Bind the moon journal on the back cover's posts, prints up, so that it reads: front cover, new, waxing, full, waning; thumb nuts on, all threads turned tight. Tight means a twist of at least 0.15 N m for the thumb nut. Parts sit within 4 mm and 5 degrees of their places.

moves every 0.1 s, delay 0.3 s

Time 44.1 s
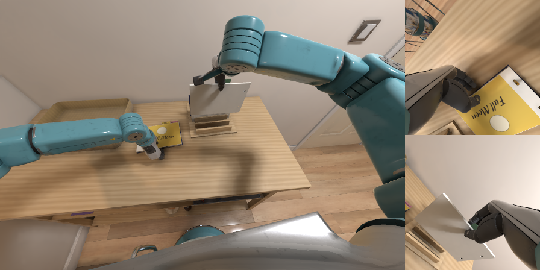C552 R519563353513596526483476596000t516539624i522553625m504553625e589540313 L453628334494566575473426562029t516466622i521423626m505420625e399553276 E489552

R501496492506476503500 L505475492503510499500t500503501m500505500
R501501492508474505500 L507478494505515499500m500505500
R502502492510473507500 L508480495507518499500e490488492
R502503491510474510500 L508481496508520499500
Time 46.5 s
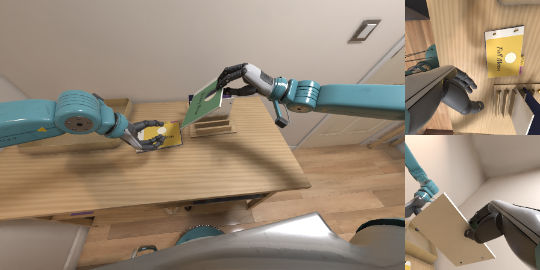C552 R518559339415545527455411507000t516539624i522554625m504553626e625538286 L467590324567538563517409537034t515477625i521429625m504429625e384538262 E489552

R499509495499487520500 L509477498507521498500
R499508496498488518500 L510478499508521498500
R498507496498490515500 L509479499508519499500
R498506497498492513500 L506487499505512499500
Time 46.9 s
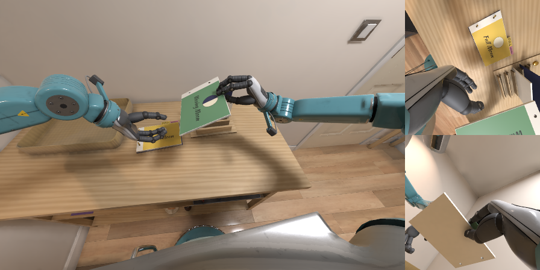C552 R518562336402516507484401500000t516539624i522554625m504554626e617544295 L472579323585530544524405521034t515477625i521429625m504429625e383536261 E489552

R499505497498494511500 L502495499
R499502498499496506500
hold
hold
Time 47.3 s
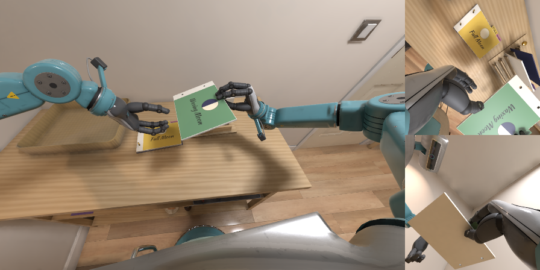C552 R517564334400495492505400502000t516539624i522554625m504554626e608552302 L475572322593526526525403507034t515477625i521429625m504429625e384536262 E489552

R500500500
L501499500499500500500t500501500m500499500
L509494501496500503500e509490511
L518488503492499505500e517484520
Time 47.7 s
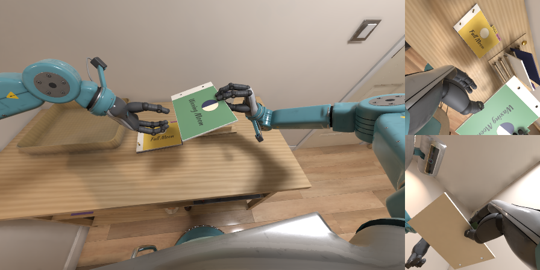C552 R517564333401492490508400502000t516539624i522554625m504554626e606554303 L475572322593526526525403507034t515477625i521429625m504429625e384536262 E489552

L521489504e519484520
L519493505497499501500e515491515
L517496504
L515497504
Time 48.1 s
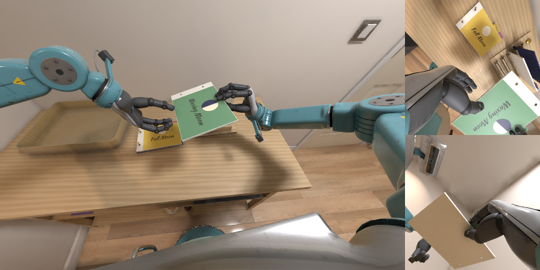C552 R517564333401492490508400502000t516539624i522554625m504554626e606554303 L480569322592531525529405514035t515478625i521429625m504428625e388532266 E489552

L510498503
hold
hold
hold
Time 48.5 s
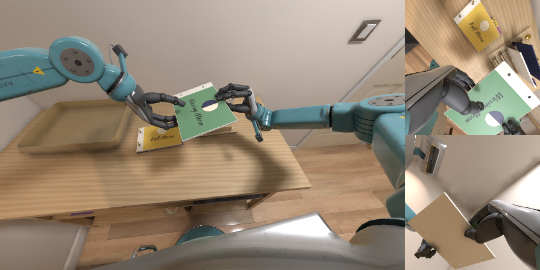C552 R517565333401492490508400502000t516539624i522554625m504554626e605555303 L487568324591532525529406516035t515478625i521429625m504428625e393530272 E489552

R500500500500500501500 Lt501488500i500506501m500501500
Lt502479496
Rm501491495 Lt503476493i500506500
Lt504476491i500508499
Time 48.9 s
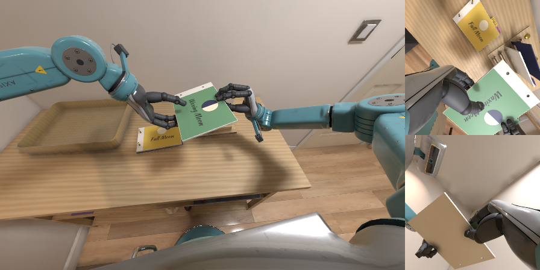C552 R517565333401492490508400502000t516539624i522554625m504554626e605555303 L487568324591532525529406516035t515478625i521429625m504428625e394530273 E489552

Lt504480492
Lt503484493
Lt503484492i499508499
Lt502482489
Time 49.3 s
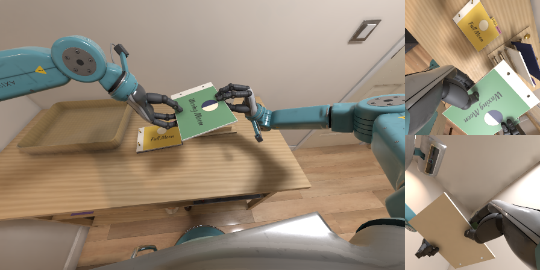C552 R517565333401491490509400502000t516539624i522554625m504554626e605555303 L487568324591532525529405515004t519452618i521436626m504429625e394530273 E489552

Lt502481487
Li499512497
Lt502484489
Lt502486490
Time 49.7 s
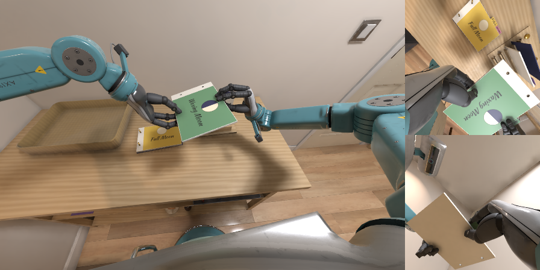C552 R517565333401491490508400502000t516539624i522553625m504554626e605555303 L487568325591532525529405515000t519446617i521433627m504429625e394530273 E489552

Rt501515494i499491496m500493496
Rt500505499i499497499m500497499 L500500500500501501500
R501499500499500500500t500499500i500501500m500501500
Rt500499500
R502499501500500500500t501499500i500502500m500502500
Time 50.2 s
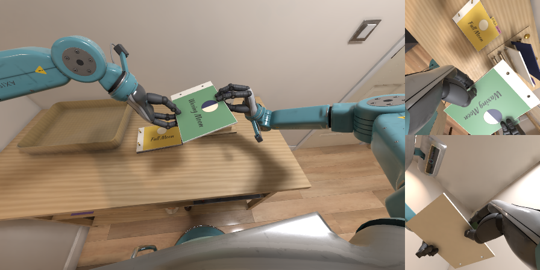C552 R517565333401491490508400502000t516539624i522553625m504554626e605555303 L487568325591532525528405515000t519444615i521432627m504429625e394530273 E489552

R510498504t501499499i500503500m500502499
R520496507501501499500t500496499i500506500m500507499
R522495509501503495500t500489499i500512500m500512499
R517494511501505491500t499486499i500513500m500512500e515483492 L499500500500498500500
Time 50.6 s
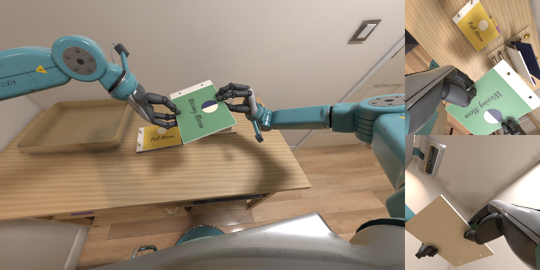C552 R517565334401491490508400503005t515535625i521555625m504556626e606555303 L487568325591532525529406515000t519444615i521432627m504429625e394530273 E489552

R509495514501508485500t500487499 L493504502500491500500
R503495516502510480500t500491499 L487508503499483500500m501502499
R498496516502513476500t500500501 L485510503499480500500m501504499
R495497517502515474500t500504501 L486510504500479500500m501505499
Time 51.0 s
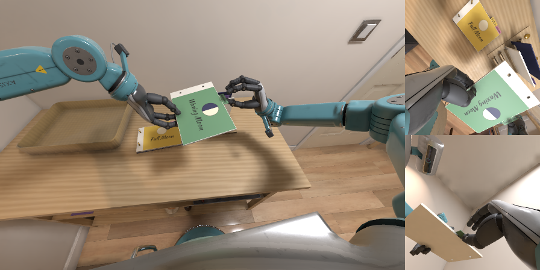C552 R525563337400498494502400501025t515525624i521565625m504566625e611550300 L487568324591532525529406516000t518443615i521432627m504428626e394530273 E489552

R493497518501517474500 L486510505500479500500m500506499
R492496519499520475500t500504500 L486510504499479499500
R492496520497523478500t500502500 L485510504499479499500
R492497519496523481500 L486510504499480500500
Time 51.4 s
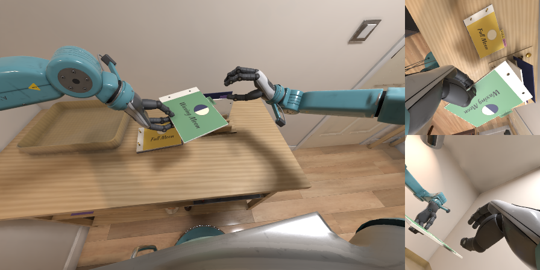C552 R525562345406531512469405501035t515520624i521570625m504570625e618541294 L481572327581533549524406523000t518443615i521432627m505428625e391529269 E489552

R494499513496518486500 L490508504500484500500e502496501
R495500508497512491500 L494505503500489500500e501498501
R496502506498509493500 L496503502500492500500e501499501
R496502506498509494500 L496503501499493500500
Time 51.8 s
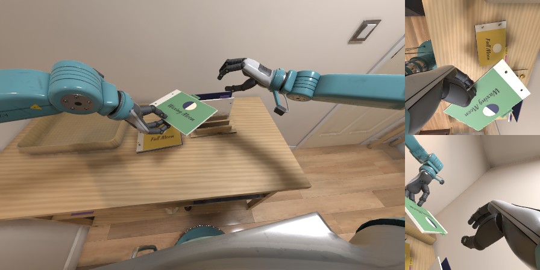C552 R522562355428560537443420518031t515523624i521570625m504570625e623535289 L474576330563533571515406530000t519443615i521432627m504430625e389529268 E489552

R497502506498509494500 L495504501499493500500
R498503508497511494500 L494504502500492500500
R494505513495517491500e485520514 L491506504500487500500
R492511518492524489500e474517524 L488509505500482500500
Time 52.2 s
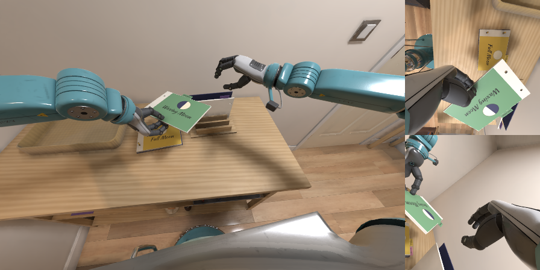C552 R521563358443569544438428531031t515524624i521570625m504570625e622543289 L471578331552533578511406533000t519443615i521432627m504430625e390528268 E489552

R491516521490528489500 L487511506499479500500
R491520521490529490500 L487511506499479499500
R491523519490529491500e456507531 L487510506500479499500
R491524518490527492500e455502528 L487511506500479500500
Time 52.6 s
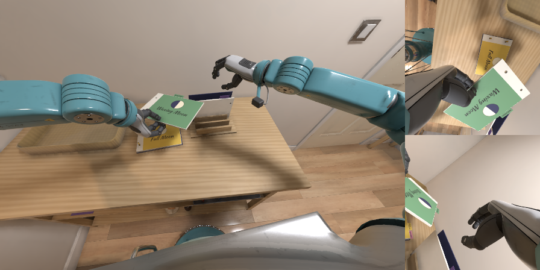C552 R519567363464579549439440551031t515524624i521570625m504570625e616552295 L467581333537534587505406534000t519443615i521432627m504430625e391529269 E489552

R492523518491524493500 L487514507500481500500
R494522516492522494500 L488519507500483500500
R494522513492520496500 L488526506499486500500e507512507
R495519511494516497500 L489531505500489500500e506515506
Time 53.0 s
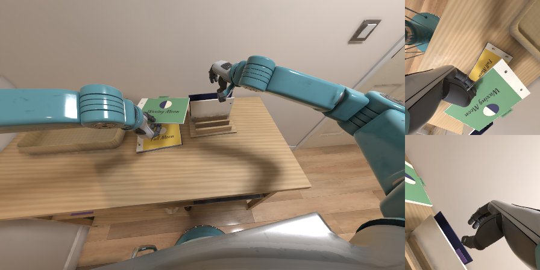C552 R517577371494589544460457581031t515524624i521570625m504570625e599556307 L460586336509534594493407535000t519443615i521432627m504430625e394532273 E489552

R497512506497509498500 L491533504500493500500e505519504
R499504502499503499500 L492534503500495500500e503520502
L494530502500496500500
L496525501
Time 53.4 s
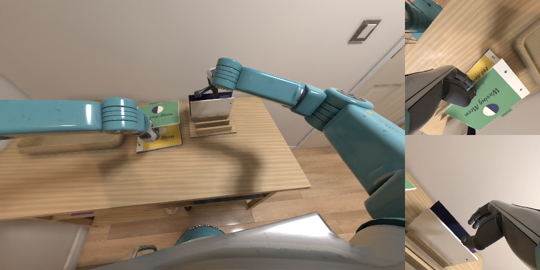C552 R516586377511594533483470594031t515524624i521570625m504570625e583558313 L454596339489535593486407533000t519443615i521432627m504430625e397537276 E489552

L498514501500499500500
hold
L500500500
hold
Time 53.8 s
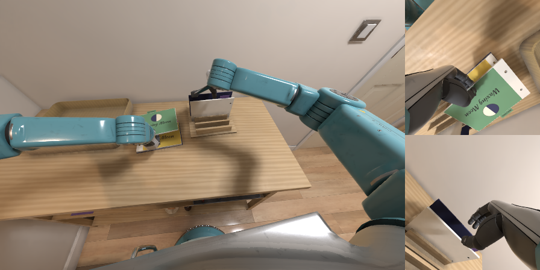C552 R515587377513594531485471594031t515524624i521570625m504570625e581558313 L451609340483535592484407532000t519443615i521432627m504430625e399545277 E489552

R500502500t500503500i500498500m500497500 L500501500
R500510501t500504500i500496500m500495500 L500506500501500497500
R500518502t500504500 L499510500502500495500
R499522503t500503500i500496500 L498512500503500494500
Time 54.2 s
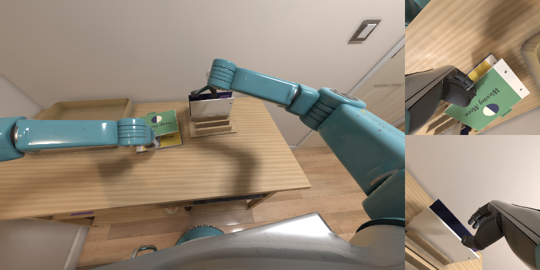C552 R515587377513594531485470594031t515524624i521570625m504570625e581558313 L451610340483535592484407532000t519443615i521432627m504430625e399546277 E489552

R499521502t500503500i500499500e499504499 L499513499503501494500
R500520502t500510498i499495499m500497499e500500500 L499513499503500494500
R501518502t500502500i500499500m500499500e500501500 L500512499503500495500
R500511502t500507498i500495499m500497499 L500510500
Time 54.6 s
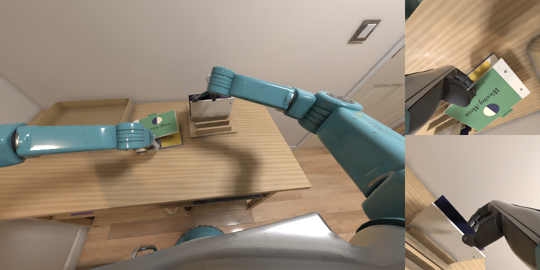C552 R515593378513594531485471594023t516528624i521566625m504565625e581560312 L451614340485534593478407530000t519443615i521432627m504430625e397549275 E489552

Rt499495501i500502501m500502501 L500507500
R500500500 L501505500
L501504500
L500503500
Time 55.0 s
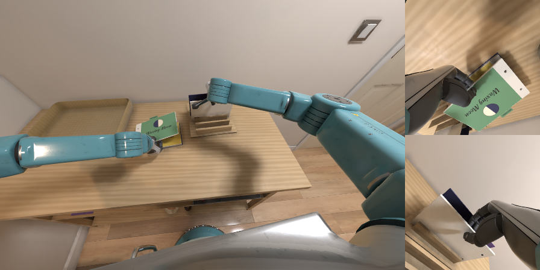C552 R515600379513594531485471594015t516533623i521563625m504563625e581561312 L451619340487532594472408527000t519443615i521432627m504430625e395554272 E489552

L499502501
L498502500
L499502499
L500502498
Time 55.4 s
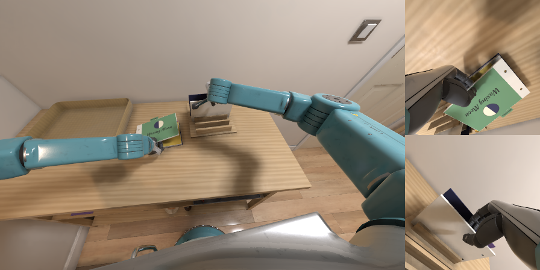C552 R515600379513594531485470594020t515529624i521565625m504565626e581561312 L451621340487531594472408527000t519443615i521432627m504430625e396555272 E489552

L500502498
L500502499
L500502500e501498501
hold
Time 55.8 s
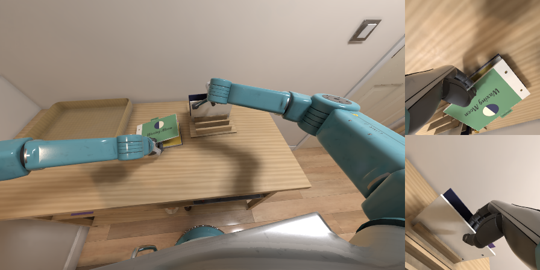C552 R515600379513594531485470594021t515529624i521565625m504565626e581561312 L451622340487531594472408527000t519443615i521432627m504430625e395555272 E489552

hold
hold
hold
Rt501504500i500496500m500496500 L499502501495501499500m500499500
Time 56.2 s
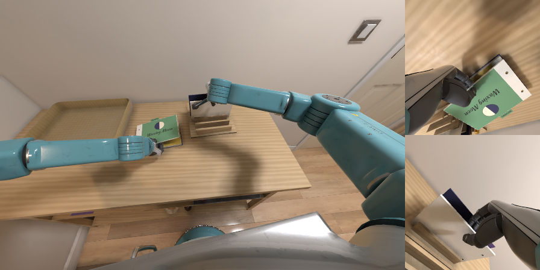C552 R515600379513594531485470594021t515529624i521565625m504565626e581561312 L451623340487531594472408527000t519443615i521432627m504430625e396555273 E489552

R500500500500501500500t501505500i500495500m500494500 L499504502489503497500i499511497m499498499
Ri500494500 L499504503487503497500m499498499
R500500500500500500500t500504500i500494500m500494500 L499503503487503497500m499500499
Rt500504500i500494500m500494500 L500503503487503497500m500503499
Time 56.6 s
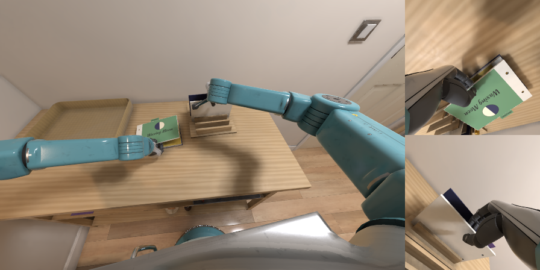C552 R515601379513594531485470594020t515529624i521564626m504564626e581561312 L451623340488534593472409530000t519443615i521432627m504429626e396555273 E489552

Rt500504500i500494500m500494500 L500503502487503497500m500507499
Rt500504500i500494499m500494499 L499504503487503497500e507492507
Rt500504500m500499499 L499504503488503498500
Rt500504498m500497498 L500502502493502498500m501503499
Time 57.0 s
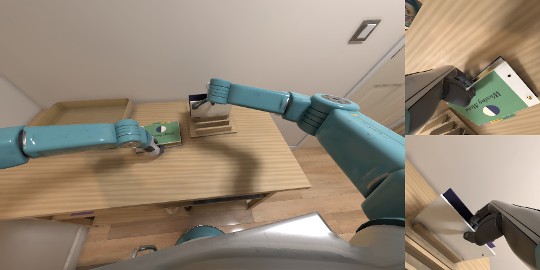C552 R515601379513594531486470594007t515535624i521557626m504557626e581561312 L451626341494552585469418548000t517442614i521432627m504425625e397550275 E489552

Rt501512495i499492496m501495497 L500501500497501499500t503491494m501505499
Rt502519492i499487494m501492496 Li499514497m501507498
Rt502519492i499487494m501492496 L500501500i499509498m501510497
R500498499 Lt502493496i500506499m500508498
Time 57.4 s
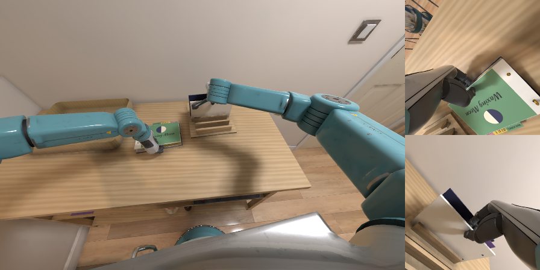C552 R515601379513594531486470594002t515537625i521554626m504555626e581561312 L451627341499564577469427561000t518442613i521430627m504426626e399548277 E489552

R500488498498500500500t502518493 Lt501498499i500502500m500502500
R500477498496499500500 Lt500501500i500500501m500499500
R500469497496499500500 Lt500501500i500499500m500498500
R500467497496500499500 L500501499t500502500i500498500m500497500
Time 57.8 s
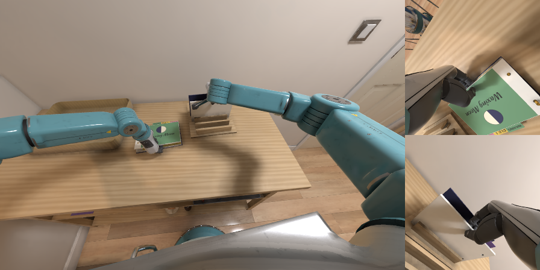C552 R515601379513594531486471595000t516539623i521553625m505554625e581561312 L451628341499565576469427561000t518442614i521429627m505427626e400548277 E489552

R500463496 L501501494t500502500i500497500m500497500
R500458495 L502501489t499514504i500494499m500494499
R501453494499500500500 L503501486t498527508i500495498m500493499
R501450494 L503500486t498526508i500496498m499493499
